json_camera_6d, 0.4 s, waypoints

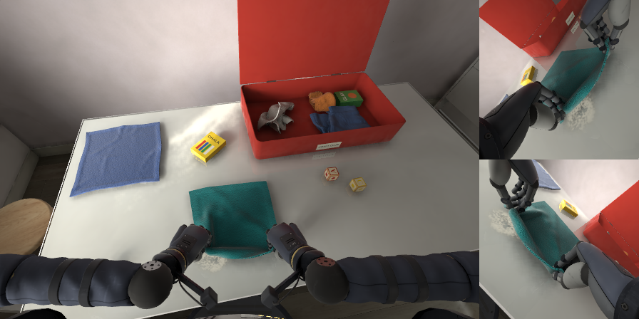R 94 237 614, -1 52 86, -43 -78 46, 0, tips 15 41 124, 22 51 126, 3 47 125, -13 47 122, -27 49 109. L -100 239 612, 0 51 86, -39 79 -47, 0, tips 16 -44 122, 22 -60 126, 4 -53 123, -13 -52 122, -28 -54 109. Base. Head 0 54. Camera 666, 0 -59 -81
{"right": {"position": [0.094, 0.237, 0.614], "rotation": [-0.905, 0.361, -0.224, -0.425, -0.777, 0.465], "gripper": 0.000, "thumb": [0.015, 0.041, 0.124], "index": [0.022, 0.051, 0.126], "middle": [0.003, 0.047, 0.125], "ring": [-0.013, 0.047, 0.122], "little": [-0.027, 0.049, 0.109]}, "left": {"position": [-0.100, 0.239, 0.612], "rotation": [0.922, 0.334, -0.199, -0.388, 0.791, -0.473], "gripper": 0.000, "thumb": [0.016, -0.044, 0.122], "index": [0.022, -0.060, 0.126], "middle": [0.004, -0.053, 0.123], "ring": [-0.013, -0.052, 0.122], "little": [-0.028, -0.054, 0.109]}, "base": [0.000, 0.000, 0.000], "head": [-0.001, 0.941]}

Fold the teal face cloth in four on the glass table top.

{"right": {"position": [0.093, 0.231, 0.609], "rotation": [-0.905, 0.359, -0.227, -0.425, -0.772, 0.472], "gripper": 0.000, "thumb": [0.018, 0.064, 0.114], "index": [0.019, 0.035, 0.119], "middle": [0.005, 0.040, 0.121], "ring": [-0.013, 0.047, 0.122], "little": [-0.027, 0.049, 0.109]}, "left": {"position": [-0.100, 0.234, 0.607], "rotation": [0.923, 0.328, -0.200, -0.384, 0.787, -0.483], "gripper": 0.000, "thumb": [0.018, -0.059, 0.115], "index": [0.021, -0.046, 0.121], "middle": [0.004, -0.052, 0.122], "ring": [-0.013, -0.052, 0.122], "little": [-0.028, -0.055, 0.109]}, "base": [0.000, 0.000, 0.000], "head": [-0.004, 0.940]}
